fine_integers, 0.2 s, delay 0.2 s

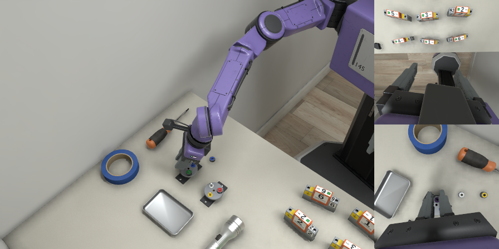R 727 -165 49, 33 -26 -91, -61 -79 0, 17. L 397 232 230, 0 0 -100, 0 -100 0, 94. Camera 1011 392 985, -31 -55 -78, -83 56 -6
72739,-16467,4904,27824,-9419,6162,1700,39707,23155,22967,31405,-7,44,9400

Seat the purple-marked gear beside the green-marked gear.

72756,-16464,4587,27857,-9401,6131,0,39750,23150,22949,31406,-7,35,9400
